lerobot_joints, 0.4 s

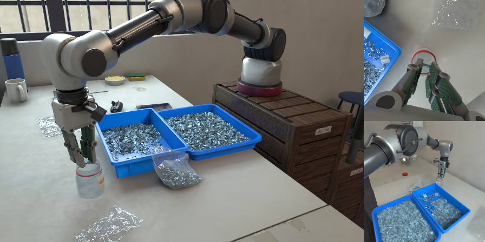R joints -24 67 40 0 74 91, 995 168 108, -2 -1 -100, 93 38 -2, 18. Camera 1035 818 477, -39 -82 -41, -91 42 2
{"j1.pos": -23.8, "j2.pos": 66.9, "j3.pos": 40.5, "j4.pos": 0.1, "j5.pos": 74.0, "j6.pos": 91.5, "grip.pos": 16}

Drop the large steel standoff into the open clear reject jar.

{"j1.pos": -23.8, "j2.pos": 66.9, "j3.pos": 40.5, "j4.pos": 0.1, "j5.pos": 74.0, "j6.pos": 91.5, "grip.pos": 27}
